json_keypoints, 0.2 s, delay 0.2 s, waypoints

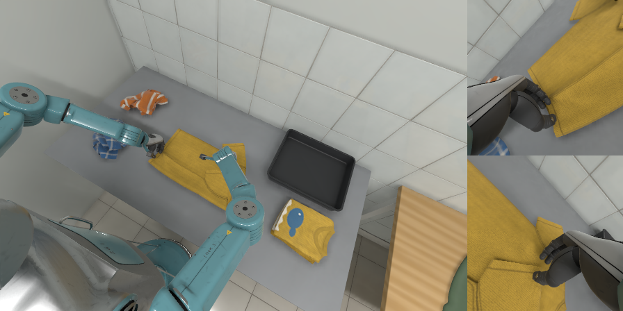R 585 -133 813, -23 0 -97, 97 0 -23, 28, tips 15 25 125, 21 68 125, 4 69 125. L 499 181 813, -24 0 -97, -97 0 24, 23, tips 15 -29 123, 21 -66 124, 4 -67 124. Base. Camera 207 -290 1692, 45 16 -88, 45 -89 7
{"right": {"points": [612.6, -133.1, 929.8, 561.8, -132.9, 818.4, 608.7, -132.8, 807.4], "thumb": [15.2, 25.1, 124.6], "index": [21.4, 68.2, 125.4], "middle": [3.9, 68.5, 125.3]}, "left": {"points": [527.3, 180.6, 929.4, 478.3, 181.0, 817.8, 519.6, 180.9, 807.7], "thumb": [15.3, -28.8, 123.3], "index": [21.2, -65.5, 124.3], "middle": [4.3, -67.1, 124.4]}, "base": [0.0, 0.0, 0.000]}

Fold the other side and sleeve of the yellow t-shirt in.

{"right": {"points": [617.7, -132.6, 951.9, 569.7, -132.9, 839.3, 616.8, -132.9, 829.5], "thumb": [15.2, 25.4, 124.6]}, "left": {"points": [531.2, 180.8, 953.6, 484.2, 180.9, 840.6, 531.3, 180.8, 831.2], "thumb": [15.3, -24.8, 124.3], "index": [21.2, -68.5, 125.3], "middle": [4.3, -68.1, 125.4]}}
